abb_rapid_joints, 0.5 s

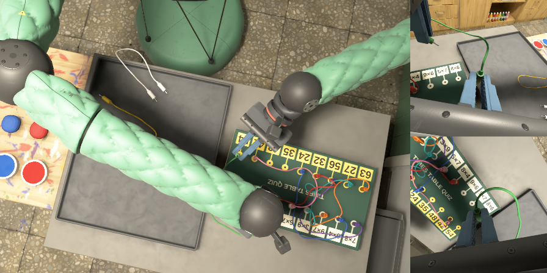R joints 106 5 -106 73 -72 77 14, 861 196 214, 5 6 -100, 78 -63 0, 11. L joints 89 64 -89 128 -115 40 30, 723 168 218, 58 -57 -58, -70 -71 0, 10. Torso joints 579. Base. Camera 801 86 1137, -13 0 -99, 0 100 0
T_ROB_R: MoveAbsJ [106.3,4.8,-105.8,72.8,-71.6,77.1,13.7], vmax, fine, tool0;
T_ROB_R: g_MoveTo 10.5;
T_ROB_L: MoveAbsJ [88.9,64.3,-89.0,128.1,-115.4,40.1,30.4], vmax, fine, tool0;
T_ROB_L: g_MoveTo 10.3;
Set_torso [579.0];
Set_base [0.0,0.0,0.0];

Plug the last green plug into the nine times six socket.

T_ROB_R: MoveAbsJ [93.6,14.6,-91.2,82.1,-71.6,57.0,-26.4], vmax, fine, tool0;
T_ROB_R: g_MoveTo 0.0;
T_ROB_L: MoveAbsJ [85.4,67.4,-87.7,130.9,-123.8,37.8,36.8], vmax, fine, tool0;
T_ROB_L: g_MoveTo 0.3;
